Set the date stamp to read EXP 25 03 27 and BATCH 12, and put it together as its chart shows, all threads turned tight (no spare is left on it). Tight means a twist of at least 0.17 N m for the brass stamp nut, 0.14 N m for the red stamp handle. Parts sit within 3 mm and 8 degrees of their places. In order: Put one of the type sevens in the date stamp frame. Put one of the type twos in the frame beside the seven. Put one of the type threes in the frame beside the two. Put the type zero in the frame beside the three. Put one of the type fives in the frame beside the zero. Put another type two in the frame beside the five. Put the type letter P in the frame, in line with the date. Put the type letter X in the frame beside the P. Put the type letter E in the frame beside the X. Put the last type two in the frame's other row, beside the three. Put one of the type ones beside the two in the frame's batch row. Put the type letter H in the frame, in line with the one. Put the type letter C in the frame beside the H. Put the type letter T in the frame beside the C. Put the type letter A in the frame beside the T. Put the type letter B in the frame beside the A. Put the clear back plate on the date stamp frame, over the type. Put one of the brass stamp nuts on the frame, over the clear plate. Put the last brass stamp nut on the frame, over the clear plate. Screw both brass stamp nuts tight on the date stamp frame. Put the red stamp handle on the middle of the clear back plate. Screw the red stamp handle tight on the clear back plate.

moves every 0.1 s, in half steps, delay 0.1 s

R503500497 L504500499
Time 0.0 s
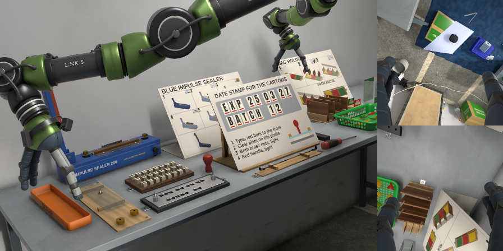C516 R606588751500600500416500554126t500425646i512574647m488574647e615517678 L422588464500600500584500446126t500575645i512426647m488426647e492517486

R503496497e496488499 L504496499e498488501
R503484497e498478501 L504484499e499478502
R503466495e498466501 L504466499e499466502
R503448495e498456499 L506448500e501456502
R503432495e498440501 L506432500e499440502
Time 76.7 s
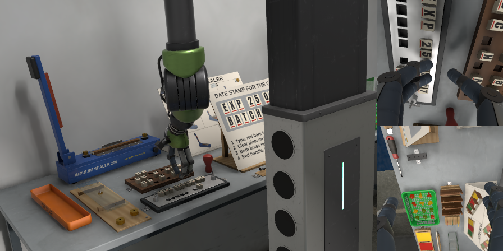C516 R616560724500600500443500582126t500425646i512574647m488574647e596489654 L479638596501600500440501580022t500520645i512481647m488481646e495551502

L388500580501504502500
L389500579501504502500
L395502574501504502500
L406506565
L425510551
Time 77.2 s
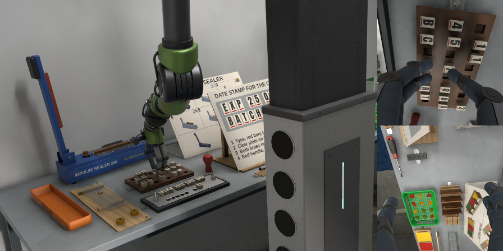C516 R616560724500600500443500582126t500425646i512574647m488574647e596489654 L459638612500600500442500581022t500520645i512481647m488481646e490549520

L447516536
L468524520
L485528510500502500500
L494528502
L499524498
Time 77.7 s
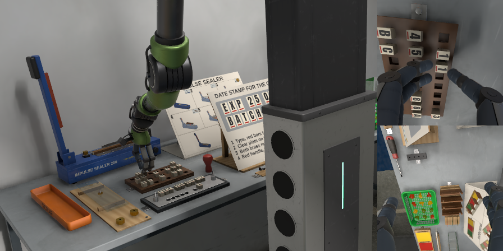C516 R615561724500600500443500582126t500425646i512574647m488574647e596489654 L448641619500600500443500582022t500520645i512481647m488481646e484545532

L499518496
hold
hold
hold
hold
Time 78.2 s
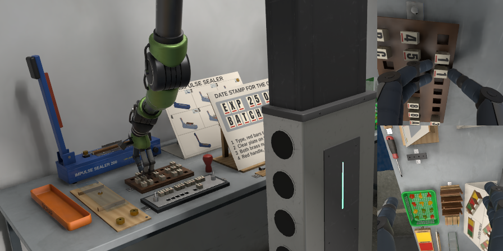C516 R616561724500600500443500582126t500425646i512574647m488574647e596489654 L448644619500600500443500582022t500520645i512481647m488481646e483544535

Lt500495500i500506499m500504500
L500502500
Lt500495500i500506499m500504500
Lt500501500i500501500m500501500
Lt500497498i500502499m500502499
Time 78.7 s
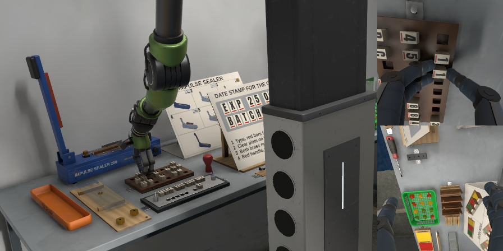C516 R616561724500600500443500582126t500425646i512574647m488574647e596489654 L448644619500600500443500582016t500517646i512484647m488484647e483544535

Lt500496498
L499496498
L499486498i500503499
L499472498
L499460496
